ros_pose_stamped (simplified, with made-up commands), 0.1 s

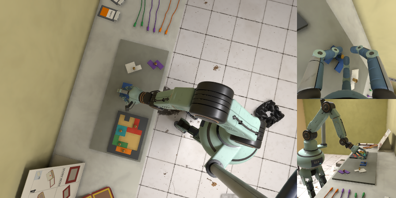R 540 235 79, 74 33 -58, 62 -67 41, 24, tips 0 -20 146, 17 10 146, -18 10 147. Camera 342 231 1023, 7 -7 -100, -75 -66 0
pose: {position: {x: 0.5399, y: 0.2354, z: 0.0786}, orientation: {x: 0.791, y: 0.404, z: 0.459, w: 0.023}}
gripper: {position: 0.0244}
thumb: {thumb_x: 0.0000, thumb_y: -0.0201, thumb_z: 0.1462}
index: {index_x: 0.0174, index_y: 0.0100, index_z: 0.1463}
middle: {middle_x: -0.0178, middle_y: 0.0101, middle_z: 0.1466}

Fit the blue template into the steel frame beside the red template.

pose: {position: {x: 0.5525, y: 0.2204, z: 0.0681}, orientation: {x: 0.804, y: 0.371, z: 0.462, w: 0.045}}
thumb: {thumb_x: 0.0000, thumb_y: -0.0196, thumb_z: 0.1462}
index: {index_x: 0.0176, index_y: 0.0094, index_z: 0.1464}
middle: {middle_x: -0.0186, middle_y: 0.0110, middle_z: 0.1465}
